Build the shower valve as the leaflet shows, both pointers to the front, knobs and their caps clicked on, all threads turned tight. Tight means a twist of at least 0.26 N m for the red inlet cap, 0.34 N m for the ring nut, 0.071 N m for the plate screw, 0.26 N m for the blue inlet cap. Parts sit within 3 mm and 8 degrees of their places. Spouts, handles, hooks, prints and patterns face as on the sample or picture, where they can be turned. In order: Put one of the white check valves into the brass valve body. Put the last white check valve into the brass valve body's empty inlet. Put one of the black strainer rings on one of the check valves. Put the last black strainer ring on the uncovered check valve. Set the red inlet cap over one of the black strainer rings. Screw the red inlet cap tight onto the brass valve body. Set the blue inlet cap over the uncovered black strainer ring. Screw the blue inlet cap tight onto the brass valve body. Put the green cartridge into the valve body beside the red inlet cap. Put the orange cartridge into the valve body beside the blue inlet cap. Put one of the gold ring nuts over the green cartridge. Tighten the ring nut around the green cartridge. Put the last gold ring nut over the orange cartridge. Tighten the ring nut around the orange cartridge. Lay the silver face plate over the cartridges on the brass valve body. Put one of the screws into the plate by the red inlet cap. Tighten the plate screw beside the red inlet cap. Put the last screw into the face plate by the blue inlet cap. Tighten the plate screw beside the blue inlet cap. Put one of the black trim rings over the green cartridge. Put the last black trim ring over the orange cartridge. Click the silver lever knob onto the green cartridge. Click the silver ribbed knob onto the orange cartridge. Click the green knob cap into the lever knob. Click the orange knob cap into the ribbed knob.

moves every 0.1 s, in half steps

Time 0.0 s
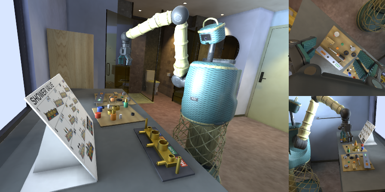C514 R454513581500600500570500429112e552421517

hold
B500500496
B500500487
B500500474
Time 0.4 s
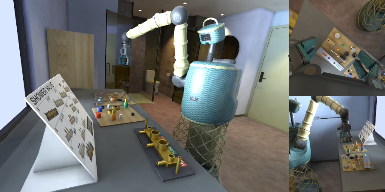C514 R455513585500600500568500427112e552421519

R502500504 B500500461
B500500449
R502500504 B500500440
B500500433
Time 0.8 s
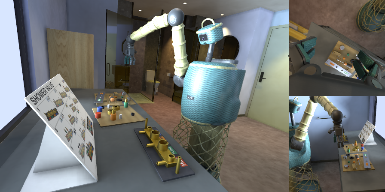C514 R462513610500600500558500418112e549421532

R501498502 B500500428
B500500426
B500500427
B500500428
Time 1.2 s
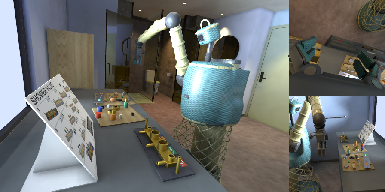C514 R484513652500600500535500406112e547420552

B500500433
B500500441
B500500451
B500500461
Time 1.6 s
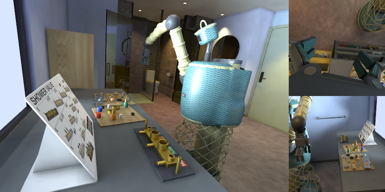C514 R504513677499600500519500402112e550420568

R498500496 B500500473
R498500496 B500500486
R497498495 B505500498
R497498495 B518500509
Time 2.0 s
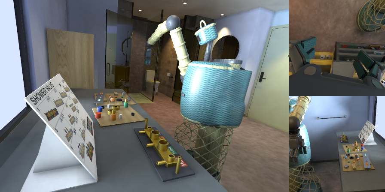C514 R507512680499600500515500401112e550420572

B533501516
B542501520
B543501519
B534501515
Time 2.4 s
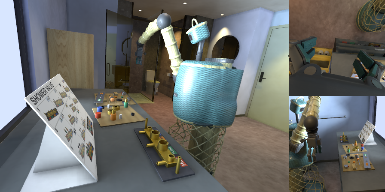C514 R483513670500600500521500402112e532421564

B520500508
B506500505
B501500514
B500500527
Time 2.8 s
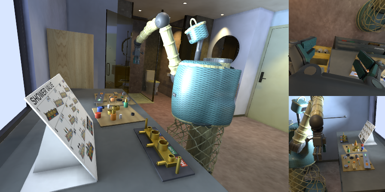C514 R475512664499600500525500403112e527421561

R493500495 B500500539
R496500495 B500500550
B499500558
B499500566
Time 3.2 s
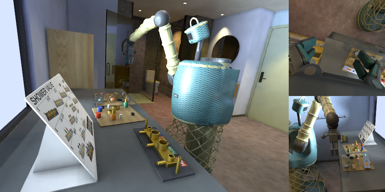C514 R456513640500600500540500408112e525421548

R500500496 B500500572
B500500574
B500500575
B500500573
